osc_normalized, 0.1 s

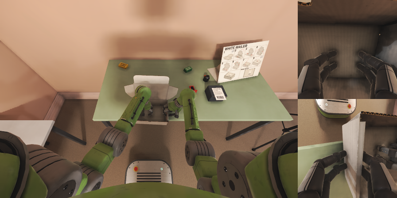R 482 -136 31, 2 35 -94, 5 94 35, 6, tips 19 -8 143, 18 14 143, -18 14 143, -18 -8 142. L 497 32 18, 1 0 -100, 5 100 0, 53, tips 19 35 147, 18 -34 146, -18 -34 147, -18 34 147. Base. Head 0 57. Camera 99 -1 817, 54 0 -84, 0 -100 0

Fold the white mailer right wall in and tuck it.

[0.000, 0.000, 0.000, 0.000, 0.000, 0.000, 0.99, 0.000, 0.032, -0.009, 0.000, -0.025, -0.008, 0.000, -0.025, -0.008, 0.000, 0.032, -0.016, 0.000, 0.000, 0.000, 0.000, 0.000, 0.000, 0.03, 0.000, 0.000, 0.000, 0.000, 0.000, 0.000, 0.000, 0.000, 0.000, 0.000, 0.010, -0.005, 0.000, 0.000, 0.000, 0.000, 0.000]
